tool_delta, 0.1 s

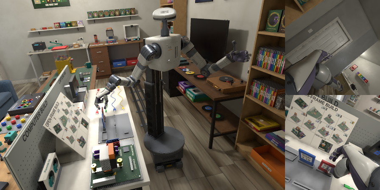R -347 629 1143, -6 96 -28, -97 -12 -20, 24, tips 15 28 124, 23 66 125, 6 67 125, -10 40 66, -21 39 60. L 586 308 1144, -73 -17 -66, -68 19 71, 96, tips 15 12 123, 21 -106 124, 4 -106 125, -13 -107 122, -28 -104 102. Base. Camera 740, -3 43 90, 100 8 0

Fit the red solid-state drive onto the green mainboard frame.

R498498511500500500501t500500500i500499500m500501500r500500500l500500500 L500500500 B500500500
